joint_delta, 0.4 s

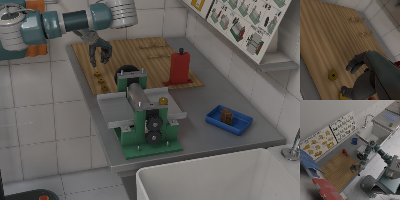R joints 101 11 -117 120 46 -63 97, 412 127 935, -1 -1 -100, 87 49 -1, 38, tips 15 20 124, 24 73 125, 6 73 125, -10 41 66, -21 39 60. Torso joints 720. Base. Camera -19 -1477 1739, 33 79 -51, 93 -36 6

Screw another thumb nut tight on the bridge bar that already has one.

R447493514463466540419501t500500500r500499500l500500500 T501 B500500500
